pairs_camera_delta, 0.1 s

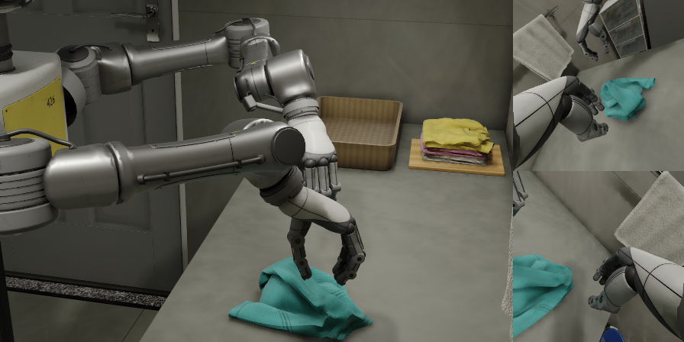R 99 148 1154, 0 92 38, 100 -2 5, 32, tips 15 27 134, 25 75 136, 6 75 135, -11 75 131. L 91 52 1382, 1 92 38, -38 -35 85, 26, tips 15 -30 134, 24 -72 135, 6 -72 135, -11 -73 131. Base. Camera 726, 0 -92 -38

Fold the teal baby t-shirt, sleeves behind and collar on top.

R: position x=+14 y=+0 z=+10 rotation rx=+0.0 ry=-2.4 rz=-0.6 grip=-1 thumb thumb_x=+0 thumb_y=+0 thumb_z=+0 index index_x=+0 index_y=+0 index_z=+0 ring ring_x=+0 ring_y=+1 ring_z=+0 | L: position x=-15 y=+0 z=+2 rotation rx=+0.0 ry=+3.1 rz=+1.7 grip=+1 thumb thumb_x=+0 thumb_y=+1 thumb_z=+0 index index_x=+0 index_y=+0 index_z=+0 middle middle_x=+0 middle_y=-1 middle_z=+0 ring ring_x=+0 ring_y=+0 ring_z=+0 | base forward=+0 left=+0 turn_left=+0.0
